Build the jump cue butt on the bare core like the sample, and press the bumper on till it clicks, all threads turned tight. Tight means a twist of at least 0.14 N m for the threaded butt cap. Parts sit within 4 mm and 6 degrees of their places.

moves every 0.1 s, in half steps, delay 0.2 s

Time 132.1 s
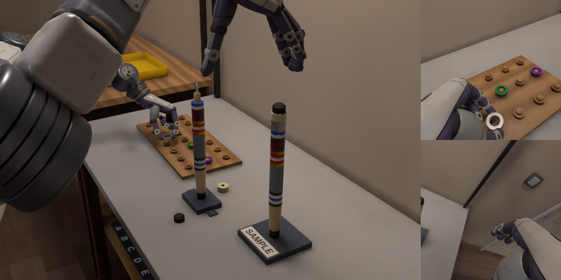C526 R510550412500600500598500519096t515488623i521606624m504606625r487607622l472604602e455543341 L461655583512587451403500476012t515472624i516435625m506456571r490460563l479461556e359586574

L526418426500486500500m500500497r500500497l500500498e477492497
L526418426498486500500e487498499
L526418426498486500500m500500497r500499498l500500498e498500500
L526418426498486500500e507498503
L526422426500486500500m500500497r499499499l500499499e517502504
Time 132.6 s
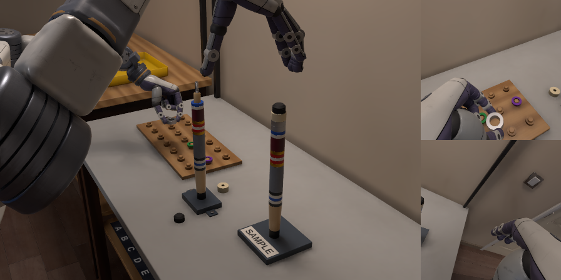C526 R510550411500600500598500519096t515488623i521606624m504606625r487607622l472604602e455543341 L467634565517587453406500465011t515472624i516435625m506456567r491460558l479460553e354584573

L527420424500486500500
L528420426498486500500m500499498r499499499l500499499
L526420428498486500500
L526420426498486500500
Re500500498 L525418424500486500500r500499499l500499500e573492503
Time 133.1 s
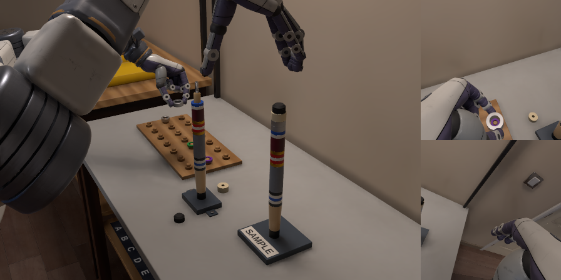C526 R510549411500600500598500519096t515488623i521606624m504606625r487607622l472604602e455543341 L474613545523587456411500454012t515472624i516435625m506455563r490459557l478459551e362585574

L527420424500486500500
L528420426500488500500
L527424424498488500500
L527436422500488500500
L528454419500492500500
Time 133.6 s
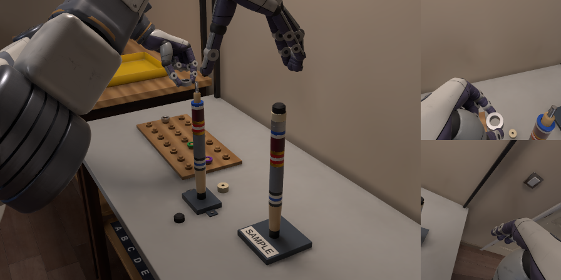C526 R510549411500600500598500519096t515488623i521606624m504606625r487607622l472604602e455543341 L481591526528587459418500443012t515472624i516435625m506455563r490458556l478458551e385582574

L523484433500496500500
L518510453
L509516477
L503508493
hold
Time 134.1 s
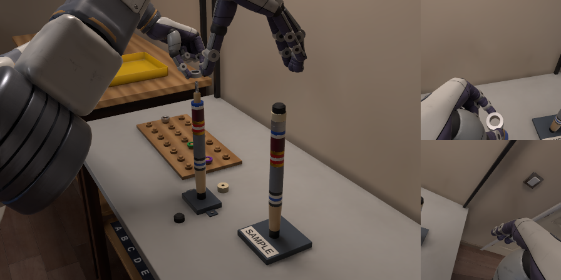C526 R510550411500600500598500519096t515488623i521606624m504606625r487607622l472604602e455543341 L487585509531587461421500439012t515472624i516435625m506455563r490458556l478458551e401579569

hold
hold
L500518500
L500534500e489508505
L498542500e485508506
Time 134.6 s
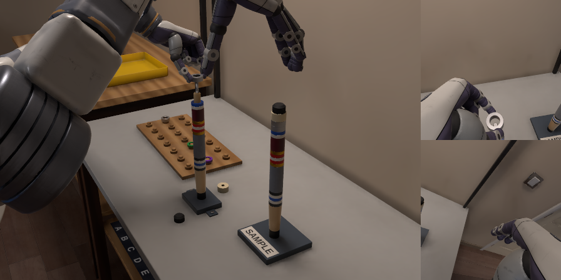C526 R510549411500600500598500519096t515488623i521606624m504606625r487607622l472604602e455543341 L487586509531587461421500439012t515472624i516435625m506455563r490458556l478458551e401580569

L498540500
L500542500
L500538500
L500524500
hold
